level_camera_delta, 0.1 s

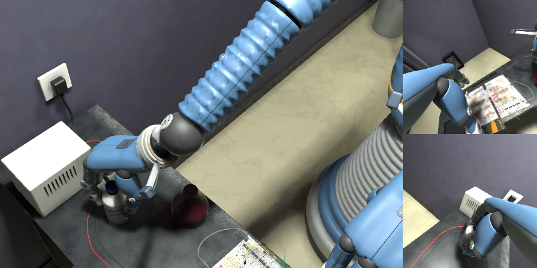R -170 907 500, -8 98 -15, -88 0 48, 46, tips 27 36 198, 37 107 200, 7 110 199, -22 104 194. L 283 702 281, 0 100 0, 69 0 73, 154, tips 26 17 196, 37 -167 199, 7 -168 200, -22 -169 194. Camera 982, 3 79 61, 100 -4 0

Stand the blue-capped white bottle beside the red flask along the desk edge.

R502485503500500500485t500512498i500492498m500495499r500498500 L500500500500500500500
